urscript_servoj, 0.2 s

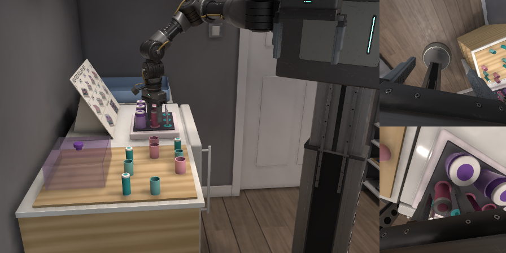R joints 87 117 -127 93 -50 -1 77, 68 -710 82, 0 0 -100, -22 -98 0, 48. L joints 145 -5 -125 97 -41 50 -163, 457 -7 480, 0 0 -100, 0 -100 0, 110. Torso joints 892. Base. Camera 1235 196 622, -79 -49 -37, -53 85 0
servoj([1.5233, 2.0474, -2.2180, 1.6215, -0.8810, -0.0105, 1.3509]) # right
rq_move(144) # right
servoj([2.5375, -0.0883, -2.1829, 1.6919, -0.7211, 0.8749, -2.8473]) # left
rq_move(0) # left
set_torso([0.892])
set_base([0.000, 0.000, 0.0000])

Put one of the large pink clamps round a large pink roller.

servoj([1.4740, 2.0727, -2.1234, 1.6628, -0.9311, -0.0088, 1.3619]) # right
servoj([2.5380, -0.0862, -2.1824, 1.6948, -0.7209, 0.8733, -2.8467]) # left
set_base([0.000, 0.000, 0.0002])
